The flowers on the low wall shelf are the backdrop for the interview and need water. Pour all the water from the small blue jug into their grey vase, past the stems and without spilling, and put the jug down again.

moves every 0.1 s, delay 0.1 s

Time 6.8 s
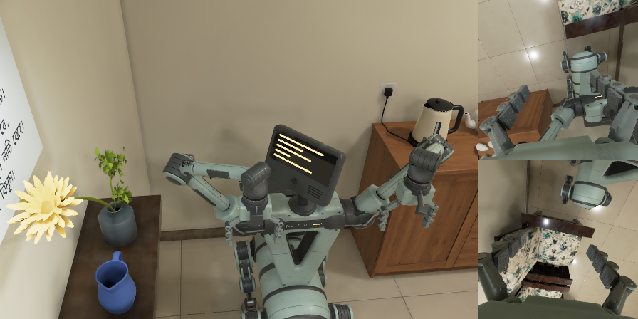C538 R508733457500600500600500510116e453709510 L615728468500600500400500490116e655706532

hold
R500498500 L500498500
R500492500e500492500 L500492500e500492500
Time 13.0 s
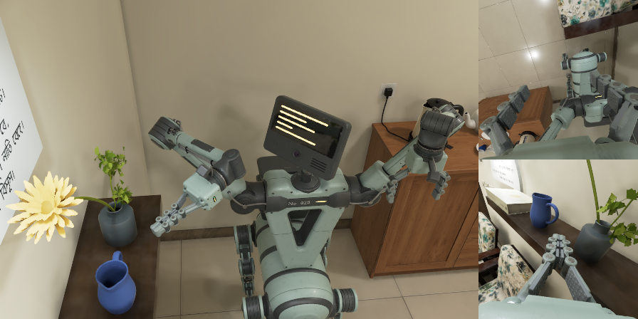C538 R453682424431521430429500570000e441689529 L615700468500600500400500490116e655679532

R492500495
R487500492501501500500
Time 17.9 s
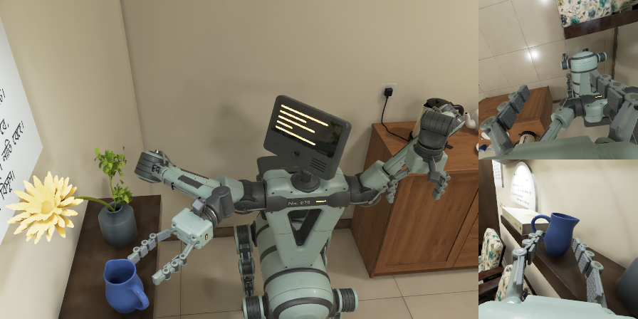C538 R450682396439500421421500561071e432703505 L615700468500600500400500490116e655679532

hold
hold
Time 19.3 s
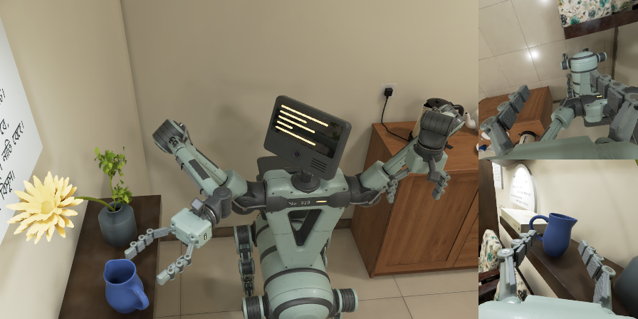C538 R450682396438499421421500562087e447685519 L615700468500600500400500490116e655679532

hold
R498500497
R495500494e493506493
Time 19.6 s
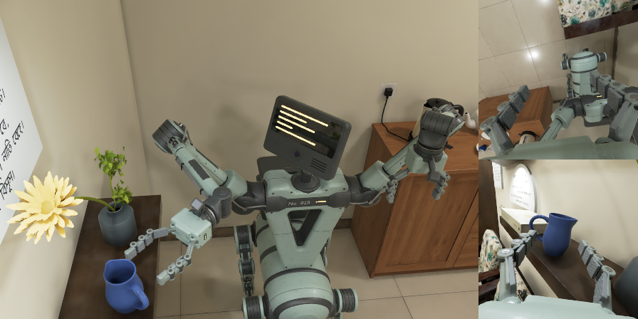C538 R450682396438499421421500562088e447685519 L615700468500600500400500490116e655679532

R492500490e488511488
R489500487e487514485
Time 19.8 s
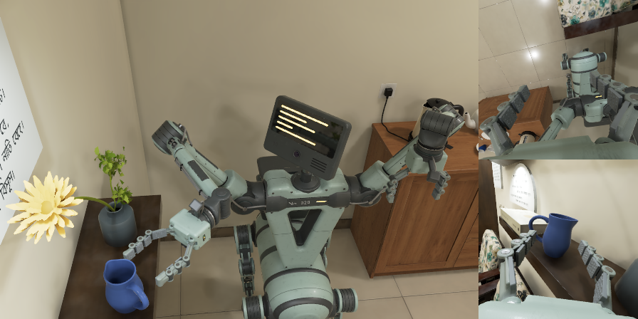C538 R449682395438500421421500562088e445686517 L615700468500600500400500490116e655679532

R488500485e489514485
R487500484500500500500e493510487
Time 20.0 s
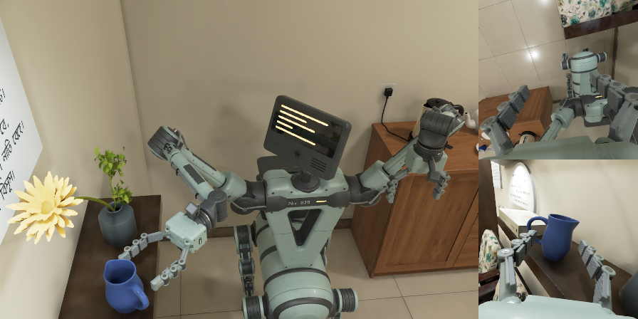C538 R447682392438500421421500562088e443689514 L615700468500600500400500490116e655679532

R489500485
R491499488500499500500
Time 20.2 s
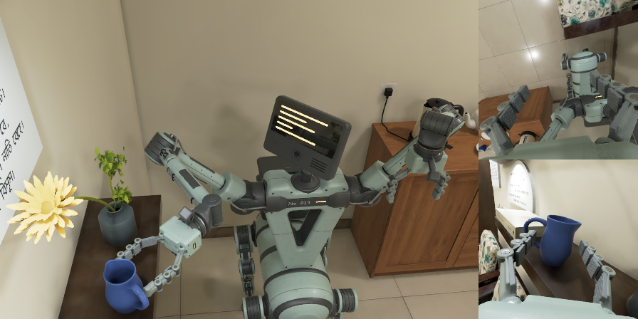C538 R444682389438500422422500562087e441691511 L615700468500600500400500490116e655679532

R494500492
R495500495
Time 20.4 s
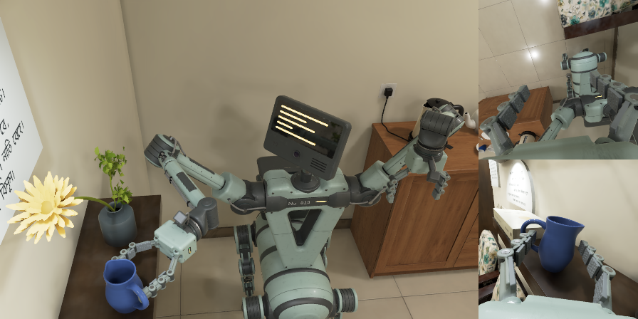C538 R442682386438500421421500562088e441692509 L615700468500600500400500490116e655679532

R498500497
hold
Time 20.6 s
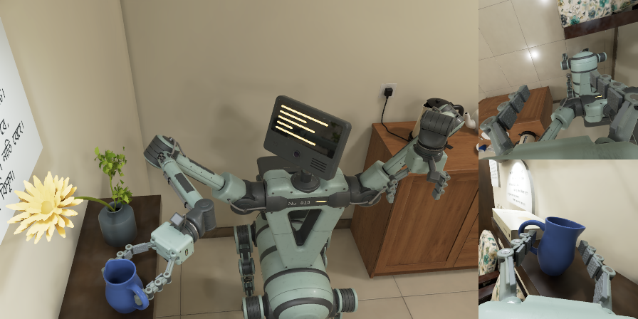C538 R441682385439500421421500561088e441692509 L615700468500600500400500490116e655679532

R500500500
hold
R500500500500500500467
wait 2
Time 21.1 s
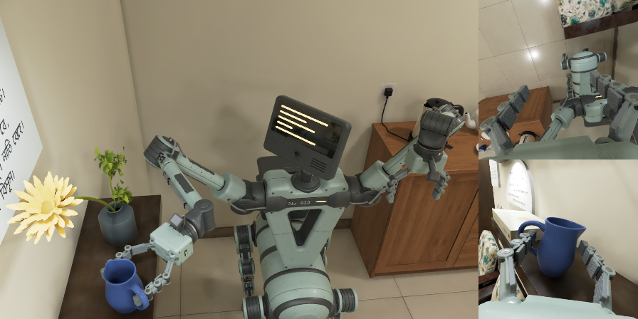C538 R441682384439500421421500561087e441692509 L615700468500600500400500490116e655679532

hold
hold
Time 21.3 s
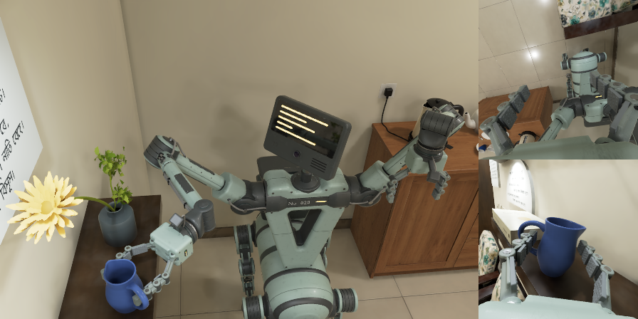C538 R441682384439500421421500561081e441692509 L615700468500600500400500490116e655679532

hold
hold
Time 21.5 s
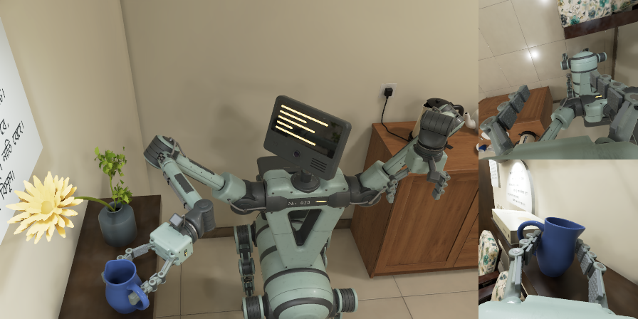C538 R441682384439500421421500561070e441692509 L615700468500600500400500490116e655679532

hold
hold
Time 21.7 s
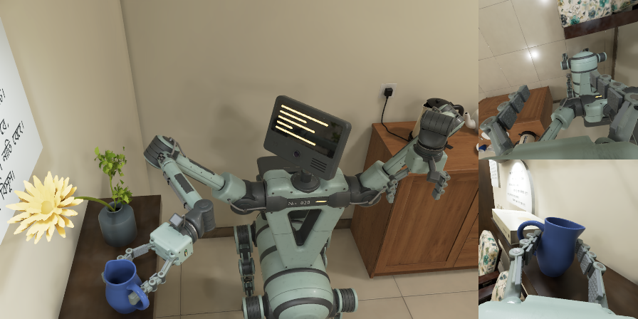C538 R441682384439500421421500561069e441692509 L615700468500600500400500490116e655679532

hold
R500495500
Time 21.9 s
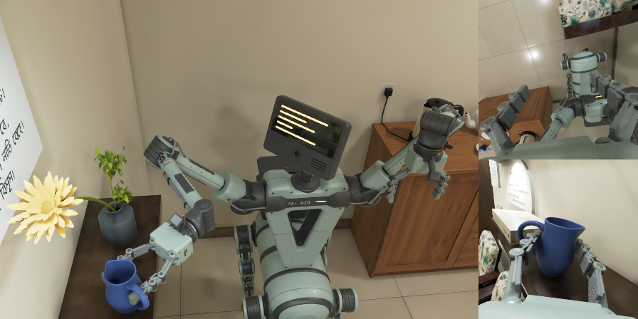C538 R441682384439500421421500561069e441692509 L615700468500600500400500490116e655679532

R500489500500500499500
R501482504498499498500
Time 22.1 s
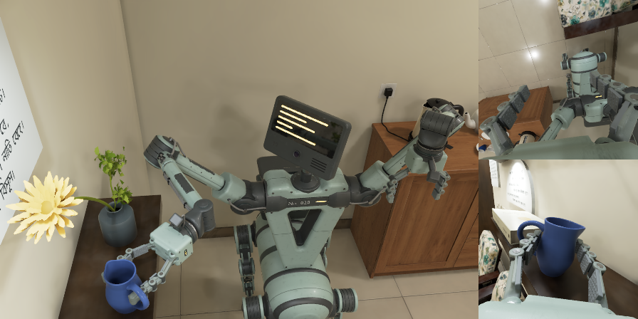C538 R441681384439501421421500561069e441692509 L615700468500600500400500490116e655679532

R503480509496498496500
R504483516494497493500
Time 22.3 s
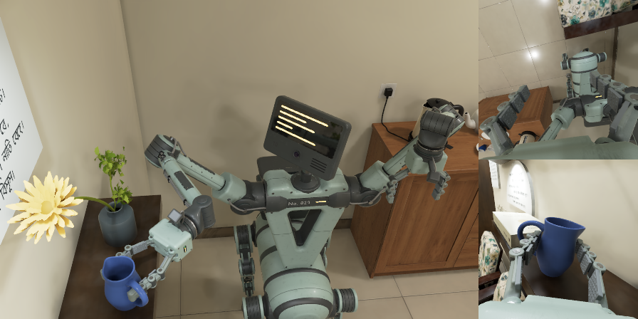C538 R441678385439501421421501561069e442691509 L615700468500600500400500490116e655679532

R506489520492495490500
R506494522491494488500
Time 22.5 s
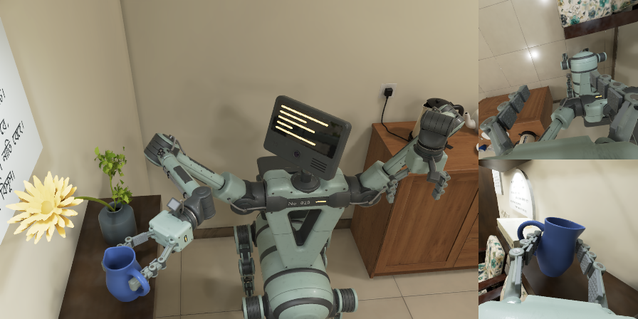C538 R442674388441501419420508559069e440692512 L615700468500600500400500490116e655679532

R506495522491495488500
R506495522491495488500
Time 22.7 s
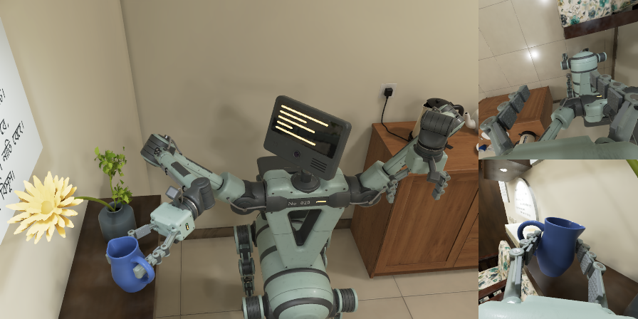C538 R443673393445500416418520554069e436696515 L615700468500600500400500490116e655679532

R506495522491495488500
R506496522491495488500
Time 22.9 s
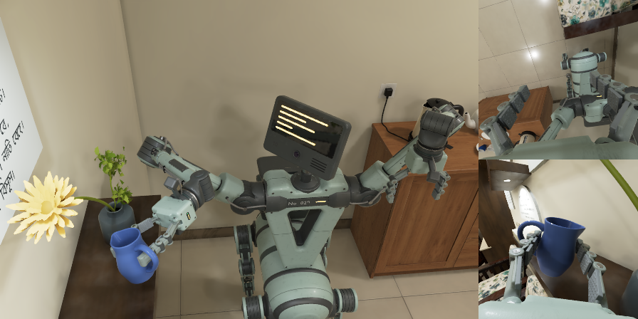C538 R444672398448499414418531549069e433699518 L615700468500600500400500490116e655679532

R506496522491495488500
R507495522491495488500
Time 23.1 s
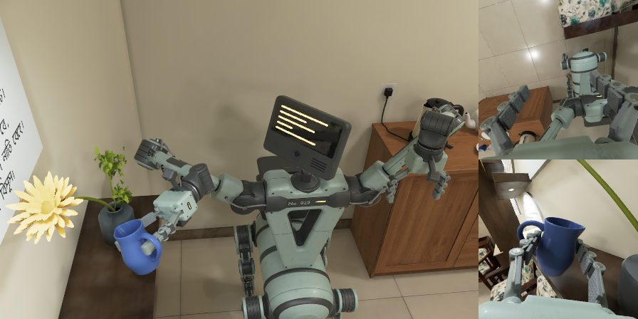C538 R446671403452498412420542543069e429704521 L615700468500600500400500490116e655679532

R506495522491495489500
R506495522491494489500
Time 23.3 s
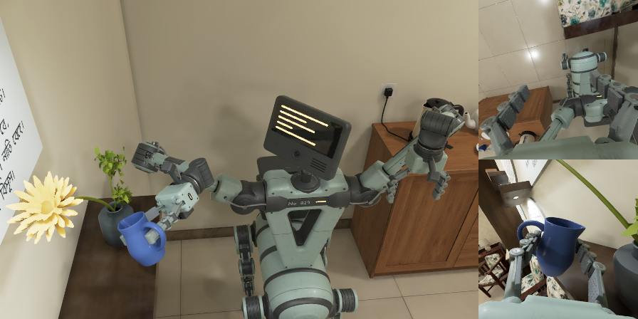C538 R447670408455496411423552537069e426709523 L615700468500600500400500490116e655679532

R506495521491495489500
R505496518492496490500
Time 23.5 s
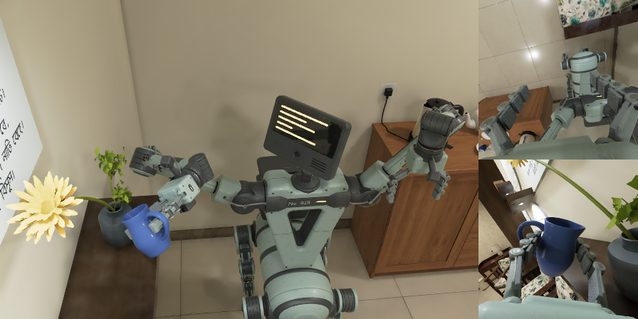C538 R449669413459493409426560529069e423714524 L615700468500600500400500490116e655679532

R505497515494496492500
R503497511496497494500
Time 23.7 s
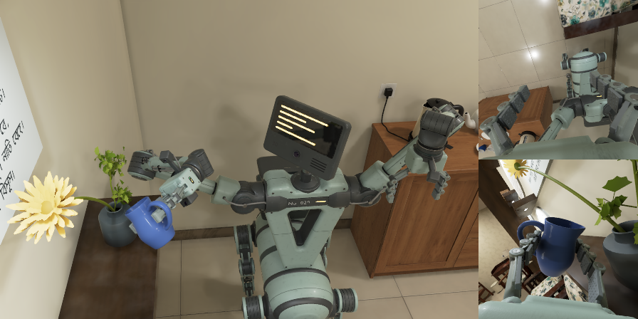C538 R450668417461491408430568523069e421718524 L615700468500600500400500490116e655679532

R502498507497498496500
hold
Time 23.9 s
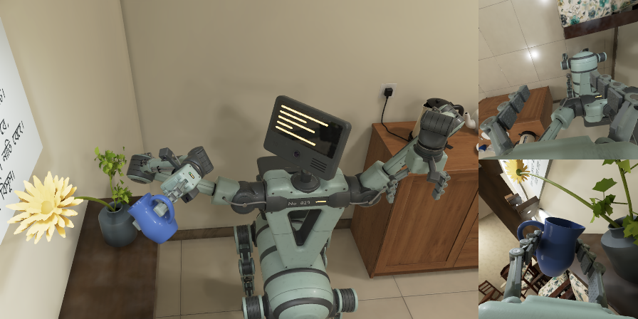C538 R450668420463490408433572519069e420721524 L615700468500600500400500490116e655679532

R500499501
hold
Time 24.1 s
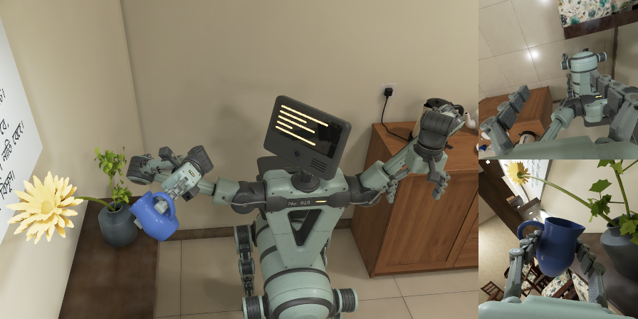C538 R451668420464489407434573517069e420722524 L615700468500600500400500490116e655679532

hold
R498498501499501497500
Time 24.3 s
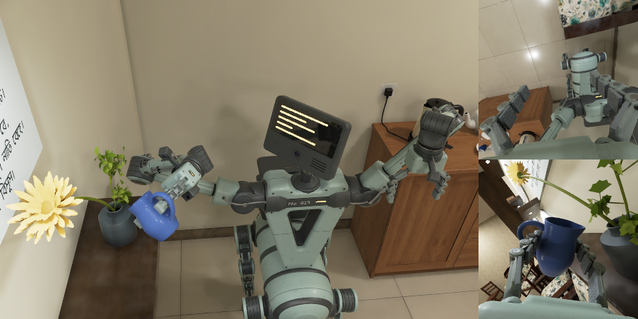C538 R451668421464489407434573517069e420722524 L615700468500600500400500490116e655679532

R495497503497501494500
R494497504496500493500
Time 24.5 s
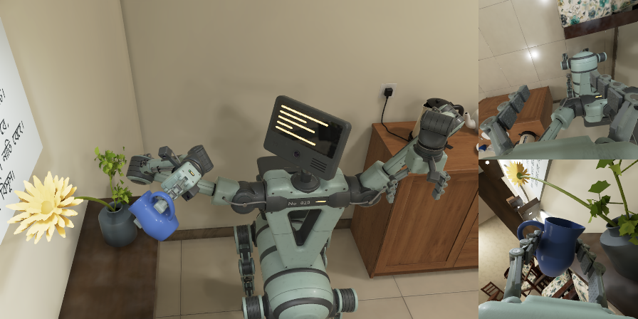C538 R450668421463489408435574517069e420721524 L615700468500600500400500490116e655679532

R493496505496500493500
R492496506496500493500
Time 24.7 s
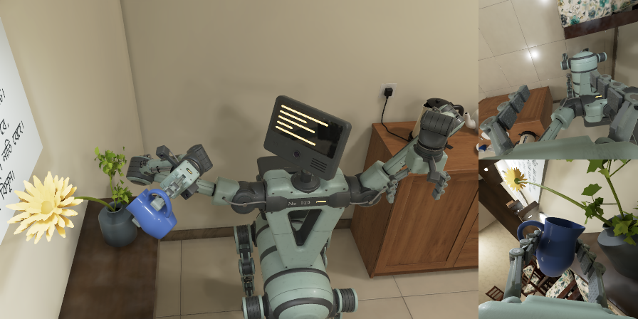C538 R449667422462488408439578515069e419723524 L615700468500600500400500490116e655679532

R491496506496500493500
R490496505496501492500
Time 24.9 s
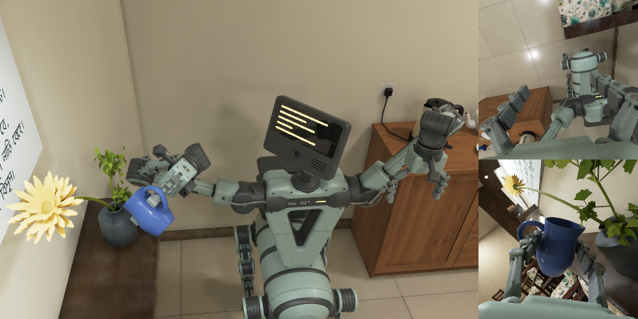C538 R447666423462488408444582513069e419724524 L615700468500600500400500490116e655679532

R491496505496501492500
R494496505496500494500
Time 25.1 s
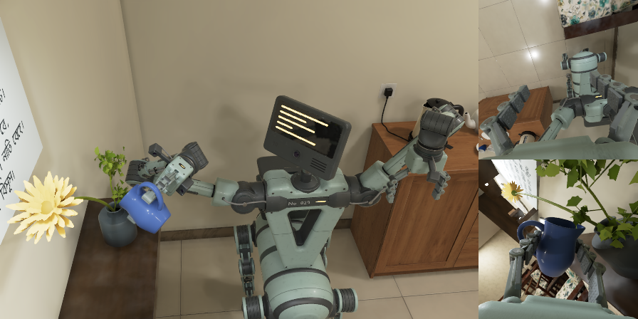C538 R445665424461487409449585510069e418726524 L615700468500600500400500490116e655679532

R495497504497500495500
R495498502497500495500
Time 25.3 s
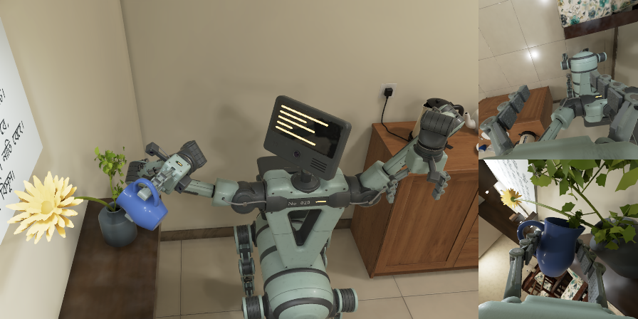C538 R443665425460487409453588508069e418727523 L615700468500600500400500490116e655679532

R497498501497500495500
R498498501498500496500
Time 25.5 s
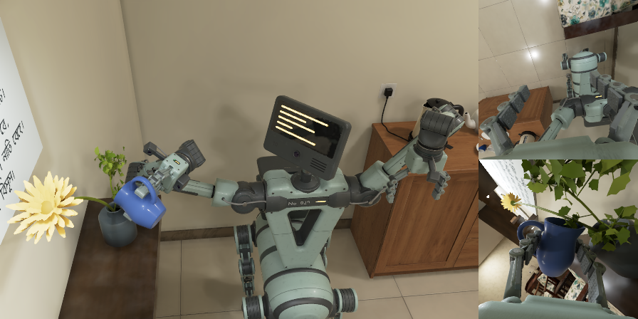C538 R442664425459486410456590506069e418728523 L615700468500600500400500490116e655679532

R499498501499500497500
R499499501498500497500
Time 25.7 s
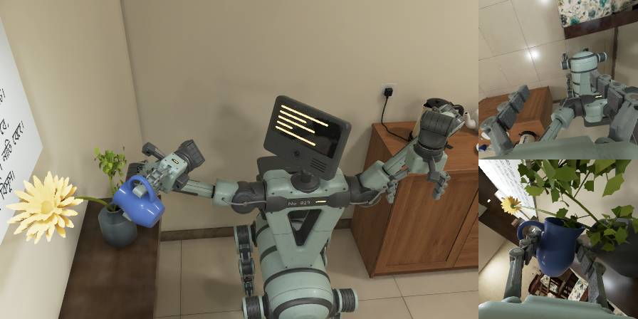C538 R442664426459486410459591505069e418728523 L615700468500600500400500490116e655679532

R499499501498500497500
R499499501499500497500
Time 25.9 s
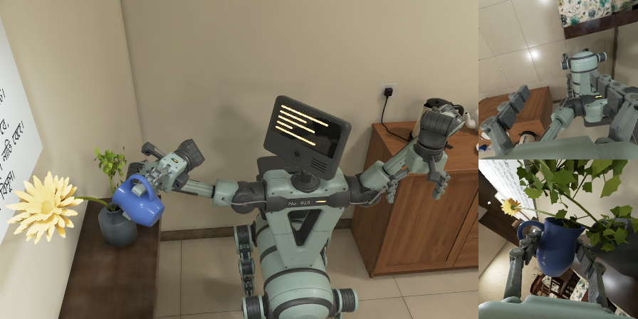C538 R441664426459486410462592503069e418728523 L615700468500600500400500490116e655679532

R500499501499500497500
hold
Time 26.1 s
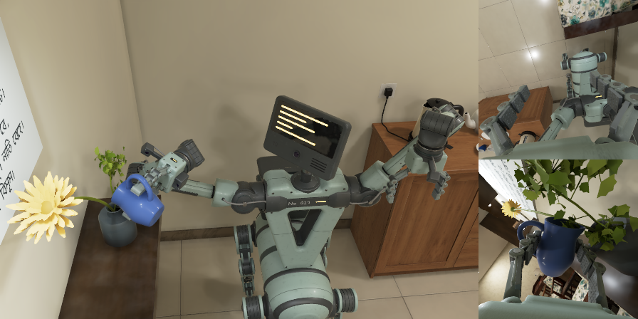C538 R441664426458486410464593503069e418728523 L615700468500600500400500490116e655679532

R500500500499501499500
R499499500498500498500
